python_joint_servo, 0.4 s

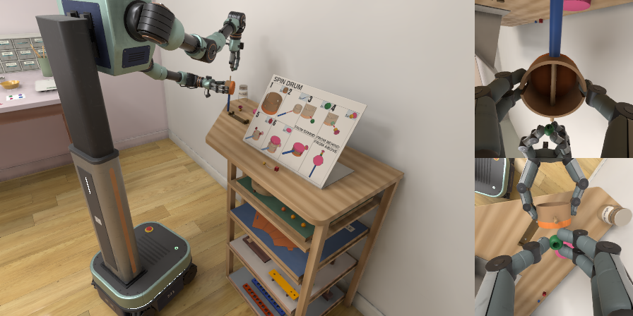R joints 61 -12 51 -2 -110 -10, 669 -103 1163, 2 8 -100, 94 34 5, 8, tips 0 -13 144, 12 12 146, -12 13 146. L joints 41 -9 28 90 -62 158, 666 -73 1050, 34 -94 -7, 94 34 0, 65, tips 0 41 145, 12 -41 147, -12 -41 147. Torso joints 879. Base. Camera -586 -1039 1544, 70 50 -52, 59 -81 3
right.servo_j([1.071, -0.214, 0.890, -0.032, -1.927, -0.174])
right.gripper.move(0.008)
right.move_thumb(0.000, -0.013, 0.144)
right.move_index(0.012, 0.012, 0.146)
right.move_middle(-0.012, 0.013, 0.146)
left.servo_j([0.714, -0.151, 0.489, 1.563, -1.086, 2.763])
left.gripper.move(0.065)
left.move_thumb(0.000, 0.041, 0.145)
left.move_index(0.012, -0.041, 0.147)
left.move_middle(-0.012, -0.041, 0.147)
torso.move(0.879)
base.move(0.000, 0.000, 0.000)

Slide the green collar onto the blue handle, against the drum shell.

right.servo_j([1.056, -0.248, 0.836, -0.076, -1.871, -0.156])
right.gripper.move(0.000)
right.move_thumb(0.000, -0.007, 0.142)
right.move_index(0.012, 0.007, 0.144)
right.move_middle(-0.012, 0.007, 0.144)
left.servo_j([0.713, -0.150, 0.490, 1.560, -1.086, 2.763])
left.gripper.move(0.049)
left.move_thumb(0.000, 0.019, 0.141)
left.move_index(0.012, -0.023, 0.144)
left.move_middle(-0.012, -0.023, 0.144)
